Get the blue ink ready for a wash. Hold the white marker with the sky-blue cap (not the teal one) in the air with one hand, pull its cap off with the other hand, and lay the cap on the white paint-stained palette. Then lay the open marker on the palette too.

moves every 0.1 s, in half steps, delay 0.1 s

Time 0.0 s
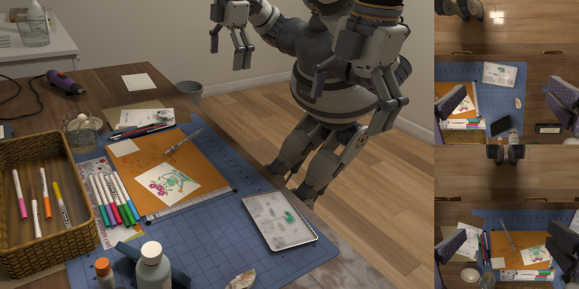C535 R511570449500600500552500414120e506528514 L558562367500600500552500414120e560525432

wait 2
Le511486503
R500500500500500500460 L500500500500500500460e519478507
R496502496497504500460 L493502498499502501460e514482506
R489508491494508503460 L483508496496508501460e498500504
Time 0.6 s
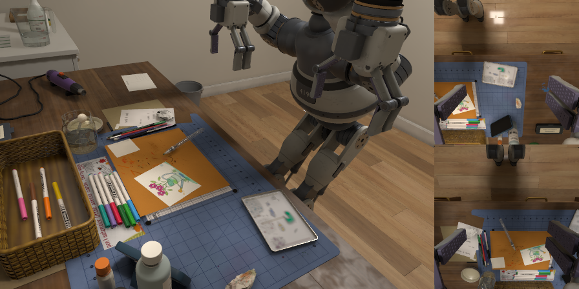C535 R511570449500600500552500414120e506528514 L558562367500600500552500414120e562523432

R477514483489516502500 L465518491491516502460e487512506
R467522476484522503500 L447528486489524502460e480520510
R459526470478528506460 L433532483484530503460
R455528465477532507460 L423536481483532505460
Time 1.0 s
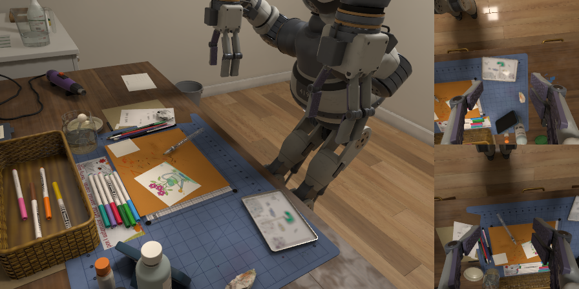C535 R506573445498600492542494409071e505529515 L550565365499600494541495409069e561524433

R452530465474534507460 L422538479481534506462
R454530464474534507463 L422538482481536506500
R451530464473532506500 L424538482478536506500
R452530462474532507500 L424538485478536506500
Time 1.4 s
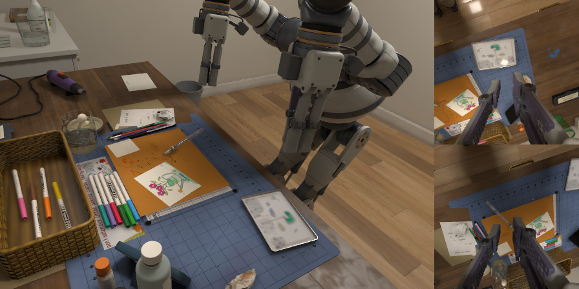C535 R498578439491598480524482405021e502531518 L538572362494599485523487404021e557528435

R451530464474534507500 L428538487481534506500
R454530464474534507500 L430538488481536506500
R452530465473534506500 L433536488481536506500
R452530465474534507500 L432538491481536506500
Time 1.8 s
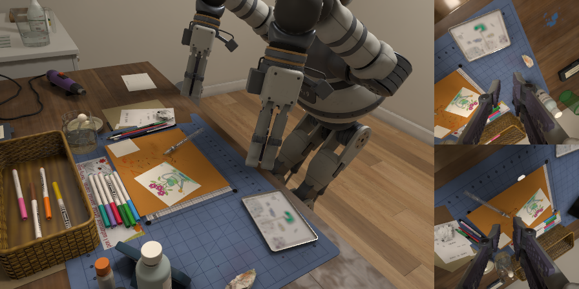C535 R488585431480592466502466406021e500533518 L522580359485596474499474403021e554532437

R451530464474534507500 L434538493481534506500e494510508
R452530462474534507500 L438538494480534508500e494506508
R451530464474534507500 L439536496478536506500e497502503
R451528464474534507500 L441536497478536506500
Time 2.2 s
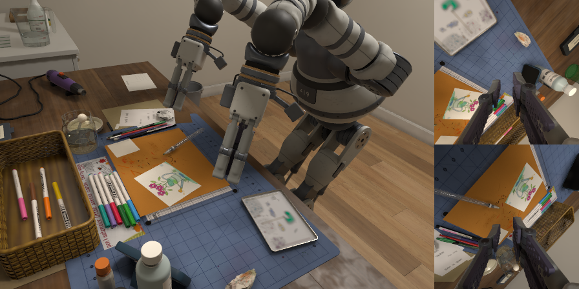C535 R479590424468585457483451415021e499536517 L510587358476591468478462410021e552534438

R451530464474534507500 L442536499481536506500e502500496
R451528464474534507500 L446536500481534506500e505494490
R452530465474534507500 L448534502481534506500e508490485
R452530465474534507500 L449534503481536506500e511490482
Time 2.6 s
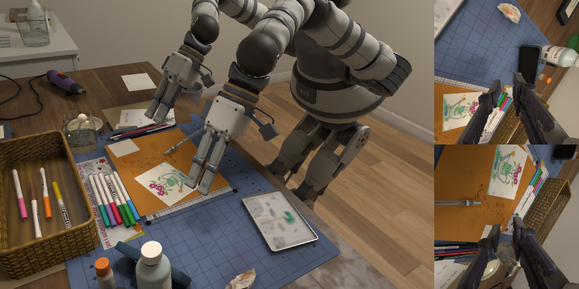C535 R470596418455576453468437429021e500539512 L499594357465586464460451422021e552535437

R451528466474534507500 L450534505481536506500e508494479
R452530465474534507500 L453536508481536506500
R451530464474534507500 L453536508480536505500
R448536463474534507500 L454540509481536506500
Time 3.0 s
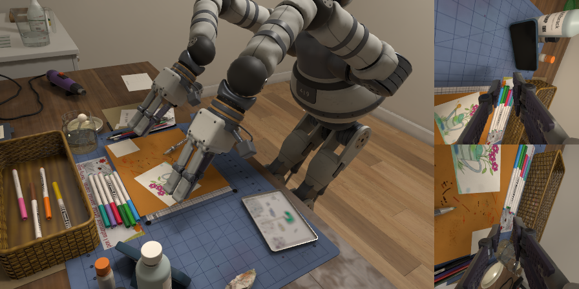C535 R461602411442566453457426448021e501544504 L490600359454580463446441440021e553534434

R445542463477532507500 L456546505483532505500
R444548462480528508500 L455554503486530505500
R451548466484518506500 L463554498489522502500
R463542474 L473548494494512503500
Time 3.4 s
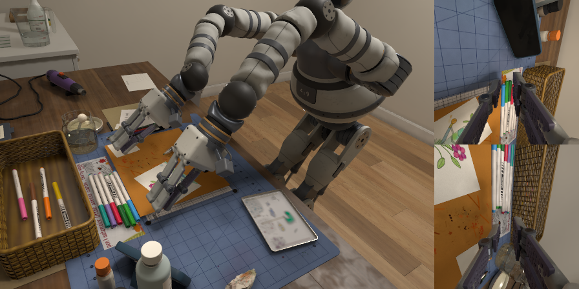C535 R451610404431558457452419468021e505556493 L481610360444575465437434459021e553537427

R478526488 L487532495
R492512494
hold
hold
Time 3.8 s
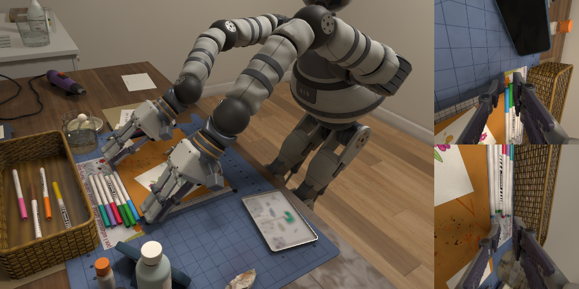C535 R447615402429556457452417471021e508566489 L479615359443574466436433462021e553541423

hold
L489500494
L477502486
L463504480
L456506478
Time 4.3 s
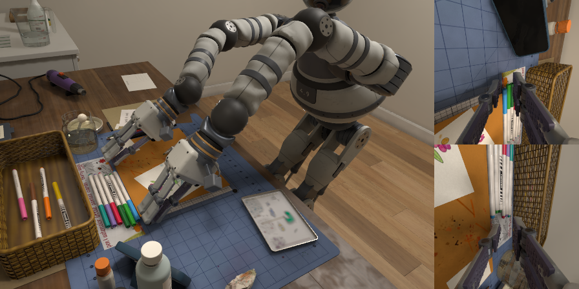C535 R447615402429556457452417471021e508566489 L477615358443575466436433462021e552543422

L461510481499498501500
L472512487
L485510492
hold
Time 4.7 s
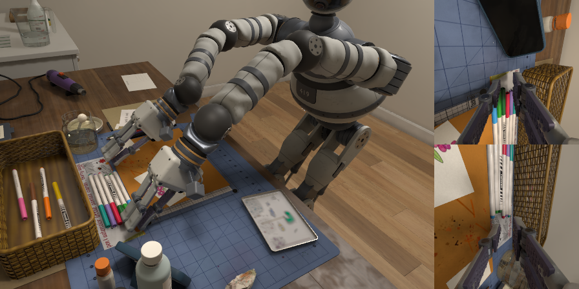C535 R447615402429556457452417471021e508566489 L470617354443575465436433461021e549554420

hold
hold
hold
L500504500
L500506500
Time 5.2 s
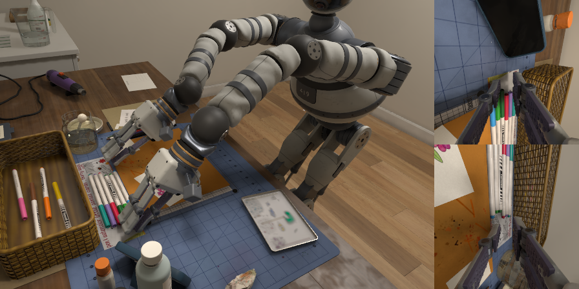C535 R447615402429556457452417471021e508566489 L469617354443574465437433461021e549555419

L500510500500502500500
L500510500
L500512500
L500500500
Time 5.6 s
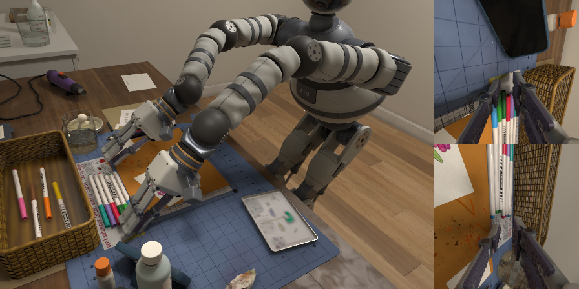C535 R447615402429556457452417471021e508566489 L469619354442574466436433462020e549556419

hold
hold
hold
hold
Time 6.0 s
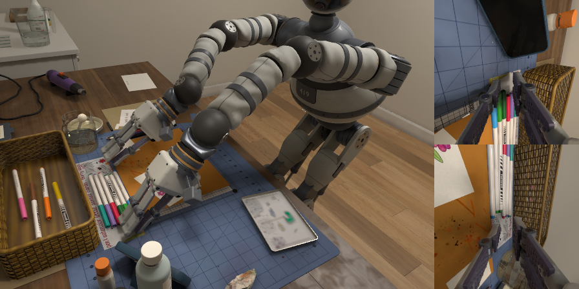C535 R447615402429556457452417471021e508566489 L469619354442574466436433462021e549556419

hold
R499502499 L503498503
R497504497 L508496506
R496508496 L510494508
R493510495 L508494509
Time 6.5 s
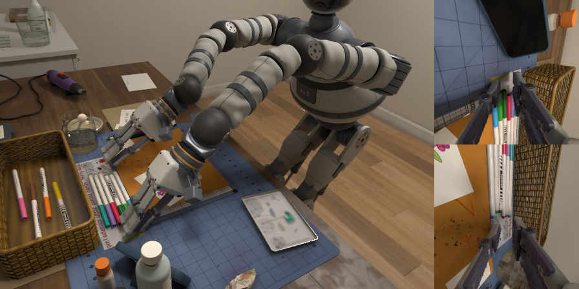C535 R446615401429556457452417471021e508566488 L470618354442574466436433462021e549554419

R493510495 L502498509
R493510495 L498498510
R496510496 L495502510
R499508496 L494502508
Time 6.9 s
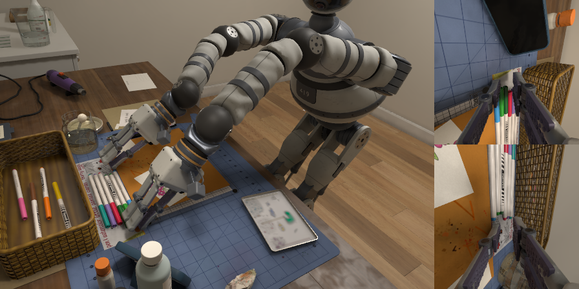C535 R445617401429556457452417471021e509570487 L471618356442574466436433462021e549552421

L494502505501500499500
R503502497 L496502504
R502502496 L498500504
R502502496 L497500506
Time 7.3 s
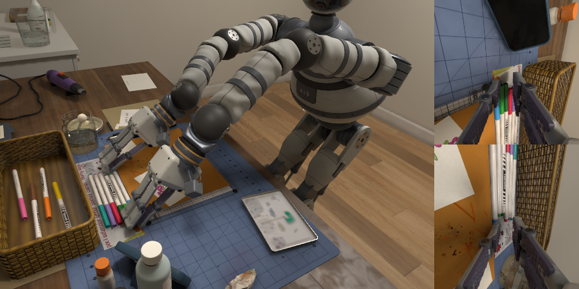C535 R445618400429556457452417471021e510571486 L470618357443574466436433462021e548553421

R502500496
R503500497 L497500503
hold
hold
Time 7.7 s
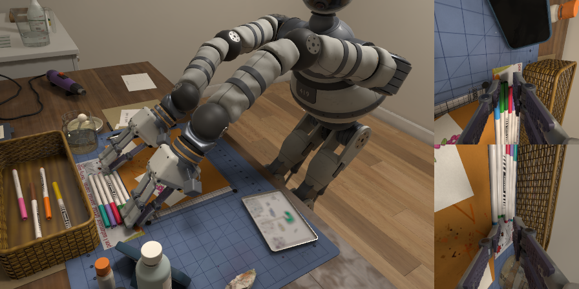C535 R445618399429556457452417471021e511572485 L469618358443575466436433462021e548553422

L500500503500500500500
hold
hold
hold
R502500496 L497500503
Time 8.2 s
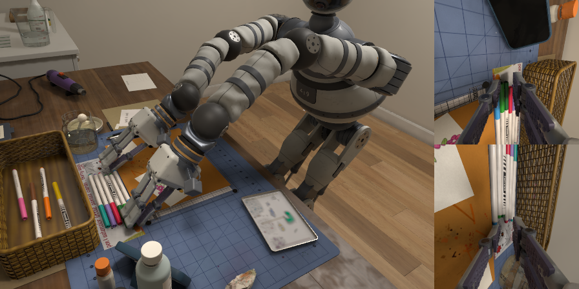C535 R446618400429556457452417471021e511572485 L469618358443575465436433462021e548553422

hold
hold
R503498497 L497498506
R503494497 L497496506
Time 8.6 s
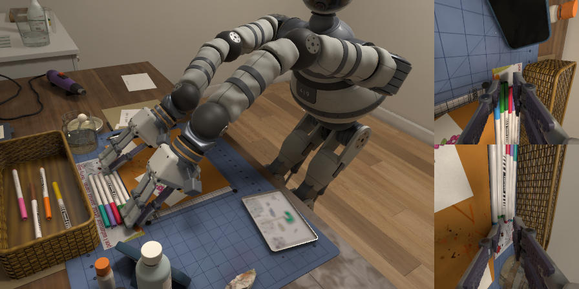C535 R445618399429556457452417471021e512572485 L469618358443575465436433462021e548553422

R504490496 L497492506
R504488496 L498488504
R506486497500500497500 L500486506501500499500
R510486502502500493500 L505486509504500496500
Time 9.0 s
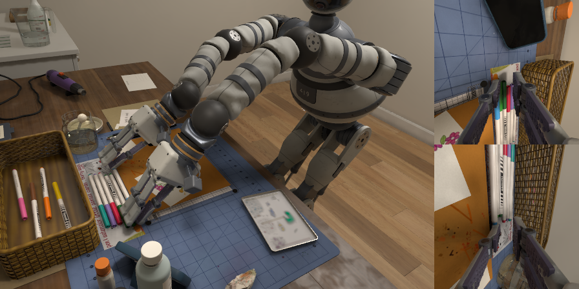C535 R446616399429556458452417471021e511571485 L469616358443574465436433462021e548552423

R518486505505500490500 L512488513506500492500
R525488510506498486500 L520488517511500488500
R532490514509498483500 L526490523512500484500
R539492519510500478500 L533494527514502479500
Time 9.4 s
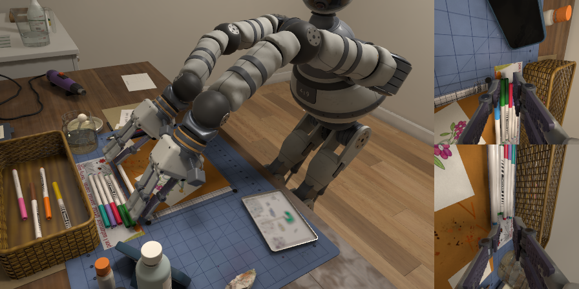C535 R449614401432562460447421468021e510567487 L472614360448579468432439459021e548550424

R546496521513500475500 L540498529515502475500
R548498524516500472500 L544500530517500474500
R551502524517498471500 L545502532518500473500
R548502524514498471500 L542506532518500475500
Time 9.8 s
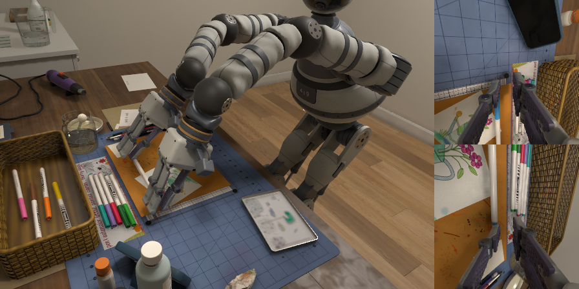C535 R456613406442575467436433461021e508562489 L480613364461589475424454455021e549547426

R546506523511500474500 L538508530517500477500
R540510518511500476500 L534510526514500479500
R533510516509500481500 L529512523514500482500
R525512510508500485500 L520514519511500488500
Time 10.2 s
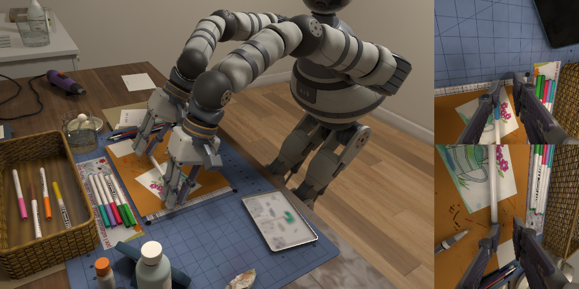C535 R463614410453584473428446457021e507559491 L487614368473595482419468451021e549547426

R518512505505500490500 L513514515508500490500
R513510502502500493500 L507512510
R507508499 L501510507
hold
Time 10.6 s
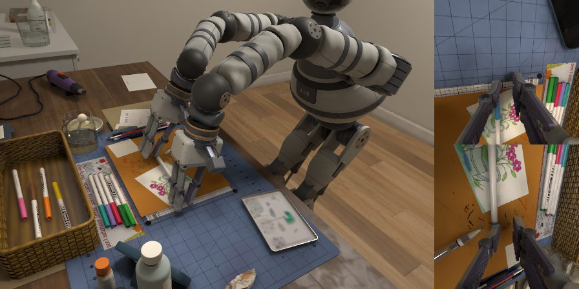C535 R467616412459588476424453454021e507560491 L490617370480597486417476450021e549548425

hold
hold
R501500499 L497500503
R501500501 L500500500e497504500
R498498504 L502498496e499504499
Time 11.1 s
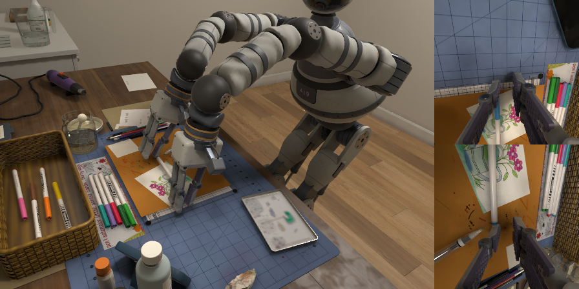C535 R467617412460588476424453454021e507560491 L490617371480597487417476450021e549548425

R495494507 L503496494
R494484508 L503492494
R500472506499498501500 L501488499
R513464502493492507500 L501482501501500499500
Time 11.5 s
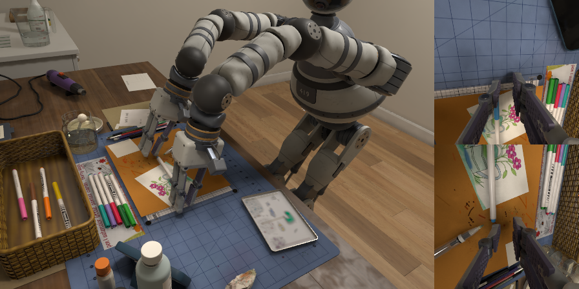C535 R466615413460588476424453455021e506559492 L491616370480597487417476450021e549548425

R530462500488486514500 L498478507503500497500
R543466499484482518500 L496484517505500493500
R551470500479478519500 L494494527508500490500
R555474498479476519500 L494504535509502486500
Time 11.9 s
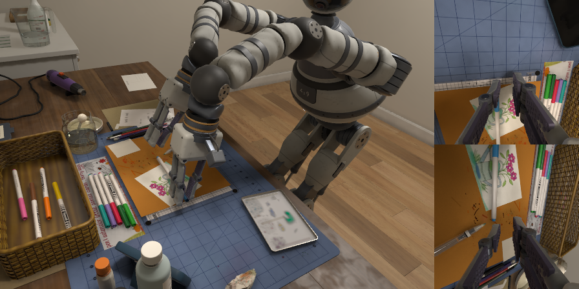C535 R472608413455582465433442453021e502551499 L491613372482598489416479449021e549548425

R554474497479476519500 L493506536509502486500
R551476497479478519500 L491508535509500486500
R547478498482480516500 L491506529509500489500
R537484499487484512500 L496506522506500492500
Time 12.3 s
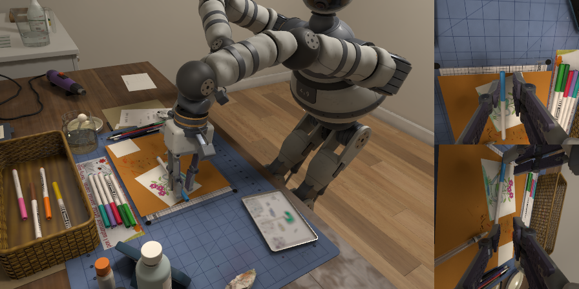C535 R482603413451569447449428453021e500543506 L489614378491599495415490449021e548553423

R524488497491490508500 L499504514504500496500
R513494499 L500502508503500497500
hold
hold
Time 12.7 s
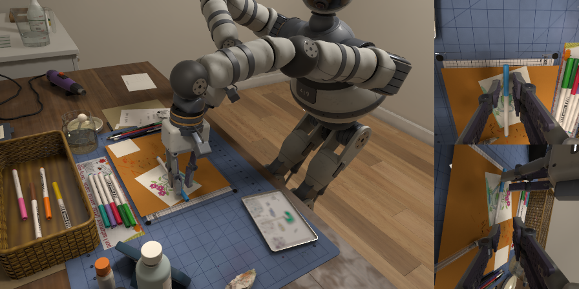C535 R486601413452564440456423454021e500541509 L488615381494600498414494449021e548556421

hold
L502508496
L503516494499500501500
L503522494
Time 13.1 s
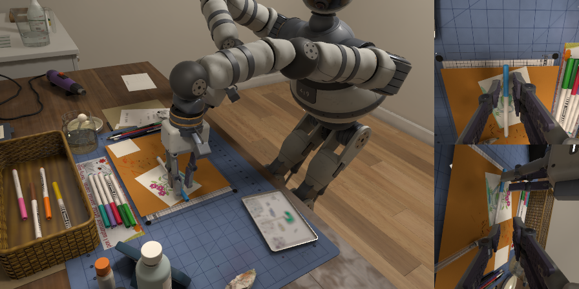C535 R486601413452564440455423454021e500541509 L489615381494600498414494449021e548557420

L500520497
L499514499
hold
hold
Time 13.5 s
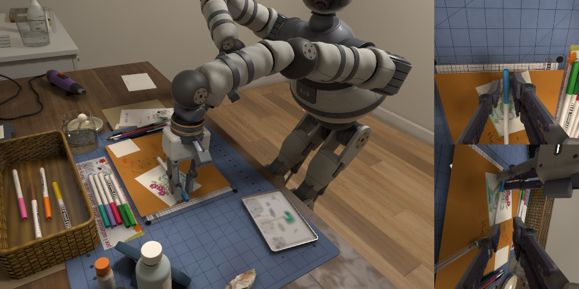C535 R486601413452564440455423454021e500541509 L489619380494600497414493449021e547557421

hold
L500500500500500500479
hold
hold
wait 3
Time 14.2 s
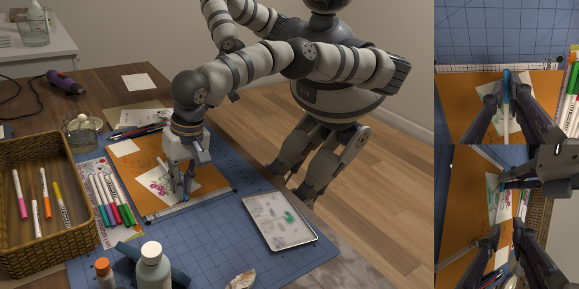C535 R486601413452564440455423454021e500541509 L489619380494600497414493449010e547557421

hold
hold
R503498500499498501507 L501484501
R506496500496496504500 L506466503500498500500
R513494502493492507500 L519448509501490499500
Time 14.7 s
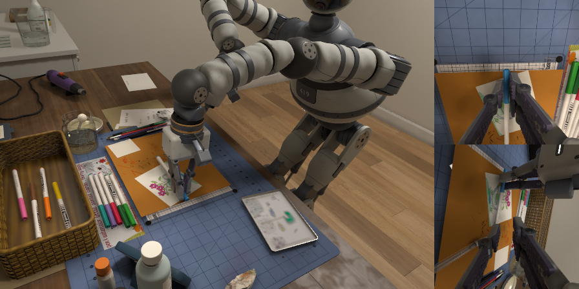C535 R486601413452563440456423454021e500541509 L489617380494600497414493449009e547557421

R520492504491490508500 L539442516503482494500
R525488504488488511500 L557444524506470492500
R530486503488486514500 L571452528508464490500
R534486504487484515500 L579458531509460489500e525424545
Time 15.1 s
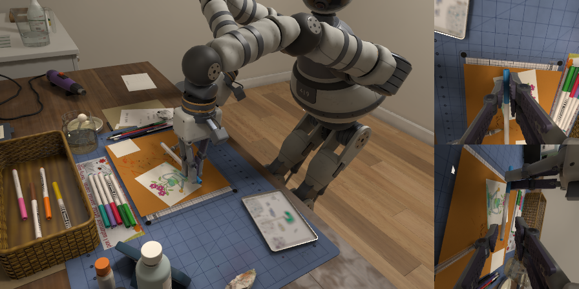C535 R490599413452556432464417457028e499541511 L496607383496600499422496437009e549546427

R532486506487484515500 L579462531509460489500e532426533
R528488504487486512500 L575462532509460489500e536434524
R524490503488488511500 L571464530510462491500
R517492501493492507500 L557472524509470492500
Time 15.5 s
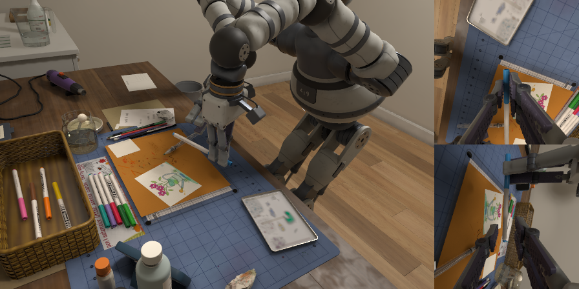C535 R496597414455546423476411461028e497542514 L511600389501600504441504419009e554532436

R511494501494494505500 L540480515507478493500
R506498500 L521490508
hold
hold
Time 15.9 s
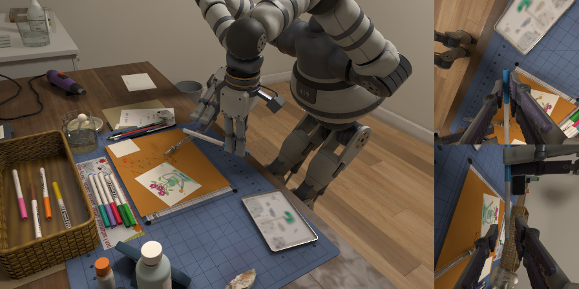C535 R498596414456542420480409463028e496543515 L518596392504600508452509413009e558526439

hold
R494506487
R487512477
R483516469
R484512474499500499500
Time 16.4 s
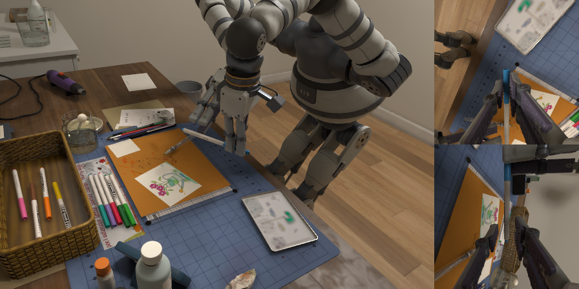C535 R497597412456542420480409463028e496544513 L518596392504600508452509413009e558526439

R491508484
R496504493
hold
hold
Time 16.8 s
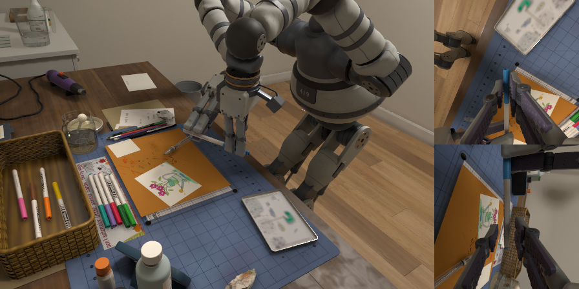C535 R495599409457542420479409464028e496546511 L518596392504600508452509413009e558526439

hold
R500498500500500500472
hold
hold
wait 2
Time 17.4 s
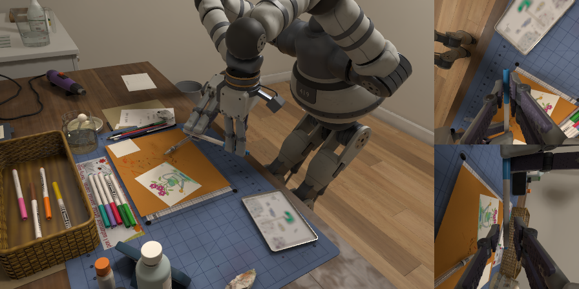C535 R495598409457542420479409464015e496546511 L518596392504600508452509413009e558526439

hold
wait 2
L509500495
L518500490
L528500483
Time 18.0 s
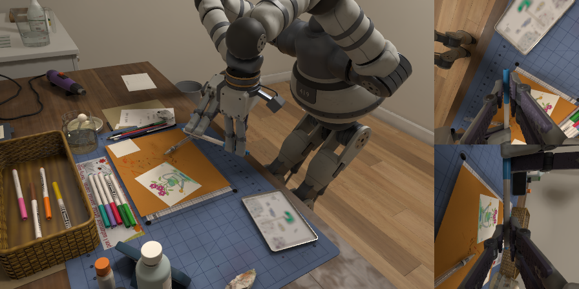C535 R495598408457542420479409464008e496546511 L518596392504600508451509413009e558526439

L532500482
L541500477
L552500471
L564506463497504500500e518482490
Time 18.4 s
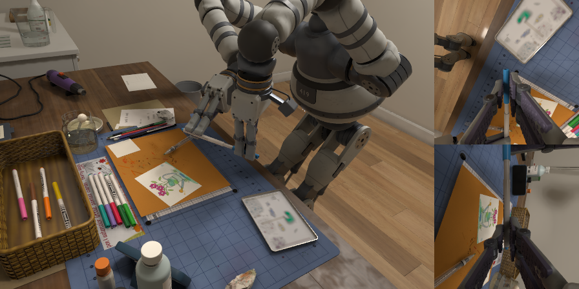C535 R495598409457542420479409464008e496546511 L524596389504600508452509413009e560524438

L566512459497510500500e519484488
L554522462494522503500e515488484
R500502500 L541534465494532503500
L531542472493538504500
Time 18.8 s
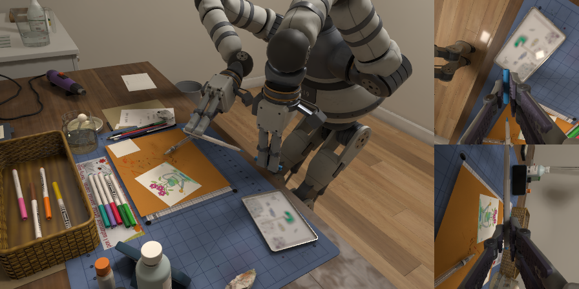C535 R495598409457542420479409464008e496546511 L535599381503600507446507416009e564521435

L525546474493538504500
L521552476491534505500
L517558480493528504500
L511554488494516503500
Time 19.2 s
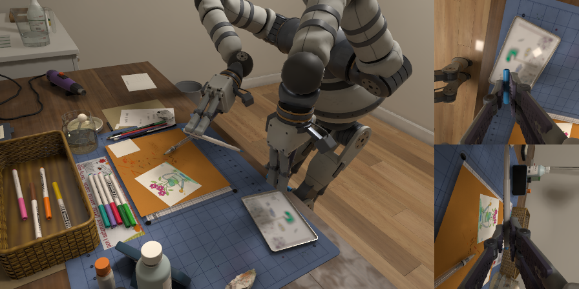C535 R495598409457542420479409464008e496546511 L541607376501600502427502431009e566520430

L504542496
L500522500
L500508500500500500500
hold
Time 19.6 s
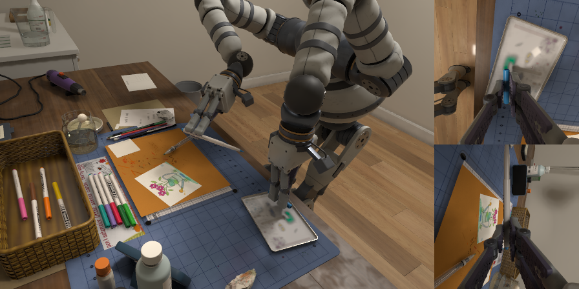C535 R495598409457542420479409464008e496546511 L542616375500600499422500437009e566522427

hold
hold
L499508501501500501500e493506501
L497518503e493508498
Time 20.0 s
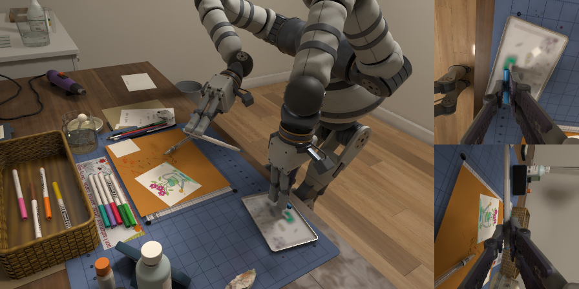C535 R495598409457542420479409464008e496546511 L542616375500600500422500437009e566522427

L499522501
L499518501
L500510500
hold
